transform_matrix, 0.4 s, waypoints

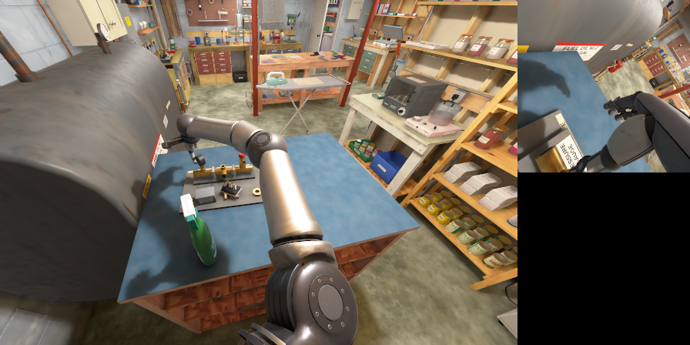R 640 -418 126, 0 0 -100, 85 -52 0, 81, tips 12 -11 103, 17 89 104, 3 90 105, -11 90 102. Base. Head -57 43. Camera 98 -70 577, 39 -61 -69, -84 -54 0
matrix: 0.524 0.852 0.002 0.640 0.852 -0.524 0.004 -0.418 0.004 -0.001 -1.000 0.126; gripper: 0.081; thumb: 0.012 -0.011 0.103; index: 0.017 0.089 0.104; middle: 0.003 0.090 0.105; ring: -0.011 0.090 0.102
base: 0.000 0.000 0.000
head: -1.002 0.754

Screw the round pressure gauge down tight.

matrix: 0.323 0.946 0.000 0.654 0.946 -0.323 0.002 -0.433 0.002 0.000 -1.000 0.126; thumb: 0.013 -0.010 0.103
base: 0.000 0.000 0.001
head: -1.000 0.754
